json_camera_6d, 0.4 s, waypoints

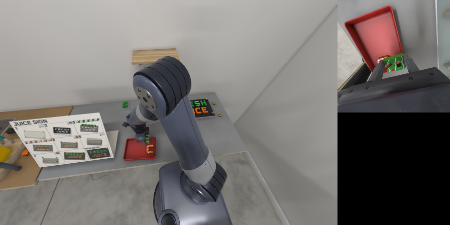R -156 163 709, 0 60 80, -7 -79 60, 55. Base. Head -8 52. Camera 749, 0 -61 -79
{"arm": {"position": [-0.156, 0.163, 0.709], "rotation": [-0.998, 0.054, -0.045, -0.070, -0.795, 0.603], "gripper": 0.055}, "base": [0.000, 0.000, 0.000], "head": [-0.139, 0.909]}

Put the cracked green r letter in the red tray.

{"arm": {"position": [-0.194, 0.205, 0.689], "rotation": [-0.998, 0.047, -0.039, -0.061, -0.790, 0.610], "gripper": 0.049}, "base": [0.000, 0.000, 0.000], "head": [-0.138, 0.909]}
